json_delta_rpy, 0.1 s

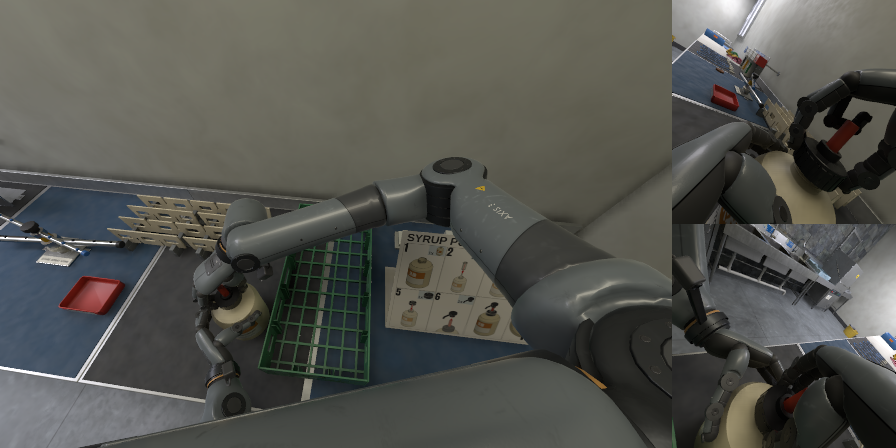R 377 195 1009, 2 1 -100, -31 95 0, 46, tips 16 15 123, 26 79 124, 6 78 124, -13 40 59. L 369 204 952, 88 -39 -28, -41 -91 -2, 96, tips 18 20 118, 28 -99 125, 6 -104 125, -17 -101 122. Base. Head -10 53. Camera 123 -13 1562, 59 -11 -80, -17 -98 0

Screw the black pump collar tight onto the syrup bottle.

{"right": {"position": {"x": -0.3, "y": 0.2, "z": 0.7}, "rotation": {"roll": 0.1, "pitch": 0.1, "yaw": -9.4}, "grip": 0.33}, "left": {"grip": 0.94}}
